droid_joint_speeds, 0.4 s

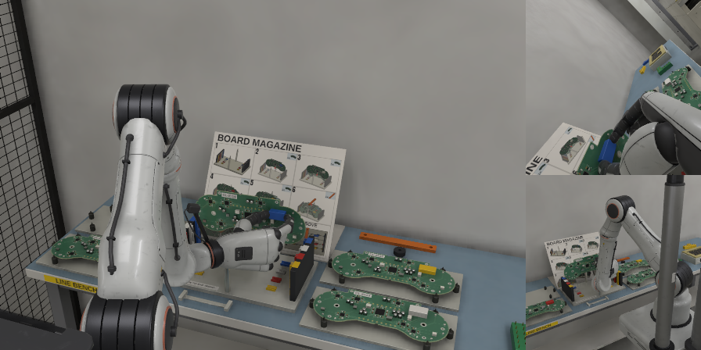R joints -19 42 126 87 -95 106, 683 -12 157, 100 -2 -9, -2 -100 -1, 19, tips 22 39 176, 22 95 178, 9 64 89, -15 61 79, -31 60 72. Torso joints 557. Base. Camera -508 -430 920, 83 31 -45, 35 -94 -1

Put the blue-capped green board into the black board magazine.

[0.00, 0.28, -0.12, 0.02, -0.11, 0.18, 0.97, 0.000, 0.000, 0.000, 0.000, 0.000, 0.000, 0.000, 0.000, 0.000, 0.000, 0.000, 0.000, 0.000, 0.000, 0.000, 0.000, 0.000, 0.000, 0.000]
